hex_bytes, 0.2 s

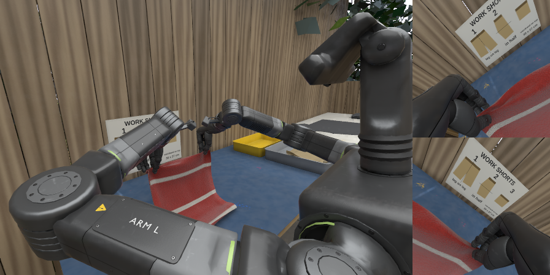R -21 272 806, -13 98 15, -66 -20 72, 1, tips 15 33 125, 25 48 125, 3 51 126, -13 47 122, -27 49 109. L -192 273 643, -14 98 15, 67 20 -72, 5, tips 15 -28 124, 22 -49 125, 3 -48 126, -13 -47 122, -28 -49 109. Base. Camera 491, -1 26 97, 100 3 0

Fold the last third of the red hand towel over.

7FF7E77957E7800801FFF800800800800800800800800800800800800800800800801817795835800801FE9800800800800800800800800800800800800800800800800800800
